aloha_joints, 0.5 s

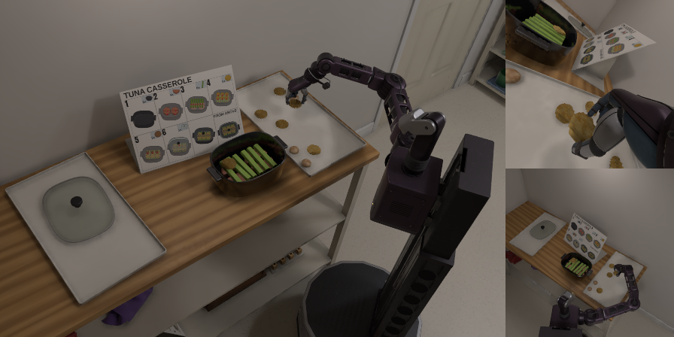R joints 93 74 -83 87 101 -64 -18, 517 -367 98, 1 0 -100, 88 48 1, 33, tips 12 6 104, 12 66 106, 5 37 59, -8 34 52, -18 33 47. Torso joints 566. Base. Camera 209 1154 1398, 19 -64 -74, -93 -35 6
[1.631, 1.299, -1.443, 1.523, 1.758, -1.125, -0.306, 0.41, 0.012, 0.006, 0.104, 0.012, 0.066, 0.106, 0.005, 0.037, 0.059, -0.008, 0.034, 0.052, -0.018, 0.033, 0.047, 0.566, 0.000, 0.000, 0.000]

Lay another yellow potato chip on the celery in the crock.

[1.690, 1.066, -1.456, 1.685, 1.488, -1.144, 0.265, 0.22, 0.012, 0.009, 0.104, 0.012, 0.062, 0.105, 0.005, 0.037, 0.059, -0.008, 0.035, 0.052, -0.018, 0.034, 0.047, 0.566, 0.000, 0.000, 0.000]
